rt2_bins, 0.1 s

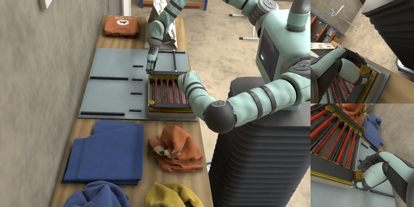R 526 -238 83, 1 0 -100, 38 93 0, 27, tips 12 18 104, 19 58 105, 5 59 105. L 346 1 80, 0 1 -100, 37 93 1, 24, tips 12 -22 104, 20 -58 105, 5 -58 105. Base. Camera 562 979 927, -4 -75 -66, -100 1 5

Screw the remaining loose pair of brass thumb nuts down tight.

0 128 126 128 126 128 166 177 128 128 128 127 125 129 128 126 128 127 127 128 129 127 166 188 128 126 127 128 129 128 128 126 128 128 128 128
